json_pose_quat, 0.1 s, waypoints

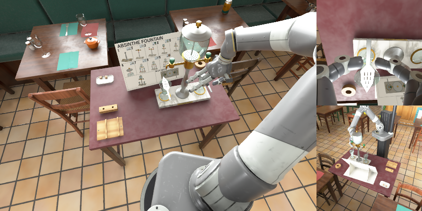R 581 -14 924, -2 6 -100, -38 92 6, 21, tips 0 -23 158, 30 125 157, 0 21 161, -30 125 157. Base. Camera 7 169 1585, 50 10 -86, 19 -98 0
{"arm": {"position": [0.581, -0.014, 0.924], "rotation": [0.003, 0.194, -0.981, -0.030], "gripper": 0.021, "thumb": [0.000, -0.023, 0.158], "index": [0.030, 0.125, 0.157], "middle": [0.000, 0.021, 0.161], "ring": [-0.030, 0.125, 0.157]}, "base": [0.000, 0.000, 0.000]}

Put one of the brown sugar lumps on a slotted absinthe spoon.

{"arm": {"position": [0.582, -0.018, 0.931], "rotation": [0.007, 0.198, -0.980, -0.030]}}
